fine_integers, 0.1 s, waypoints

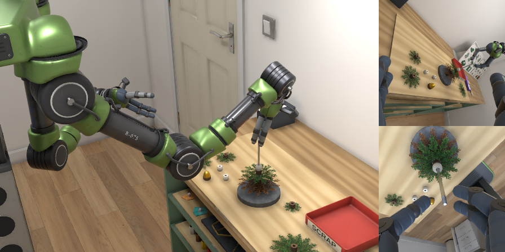R 656 -108 222, -26 12 -96, -70 -71 10, 30, tips 0 -24 146, 12 23 147, -12 23 147. L 448 288 222, 81 -54 -22, -19 -60 77, 126, tips 0 75 145, 12 -74 147, -12 -74 147. Base. Camera -57 -1266 1005, 34 81 -48, 91 -41 -6
65565,-10841,22216,-28616,11897,4517,2956,0,-2379,14575,1151,2299,14670,-1152,2275,14681,44754,28837,22225,19268,3243,11427,12610,0,7517,14544,1151,-7409,14653,-1152,-7408,14653,0,0,0

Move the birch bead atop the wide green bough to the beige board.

65471,-10890,16636,-28686,11838,4356,2947,0,-2343,14571,1152,2310,14664,-1151,2286,14676,44767,28869,22215,19299,3228,11430,12610,0,7519,14542,1152,-7410,14652,-1151,-7410,14652,-38,37,3
